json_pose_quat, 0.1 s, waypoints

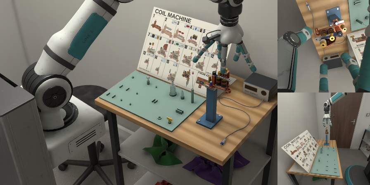R 675 -165 299, 0 2 -100, 90 43 1, 79, tips 0 -49 154, 102 -33 138, 27 38 154, -27 38 154, -99 -32 140. Base. Camera -444 -944 1162, 54 60 -59, 71 -70 -6
{"arm": {"position": [0.675, -0.165, 0.299], "rotation": [0.006, -0.534, -0.846, -0.007], "gripper": 0.079, "thumb": [0.000, -0.049, 0.154], "index": [0.102, -0.033, 0.138], "middle": [0.027, 0.038, 0.154], "ring": [-0.027, 0.038, 0.154], "little": [-0.099, -0.032, 0.140]}, "base": [0.000, 0.000, 0.000]}

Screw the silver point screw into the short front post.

{"arm": {"rotation": [0.002, -0.534, -0.846, -0.006], "gripper": 0.158, "thumb": [0.000, -0.090, 0.147], "index": [0.086, -0.028, 0.146], "middle": [0.052, 0.073, 0.147], "ring": [-0.053, 0.073, 0.147], "little": [-0.085, -0.027, 0.146]}, "base": [0.000, 0.000, 0.001]}
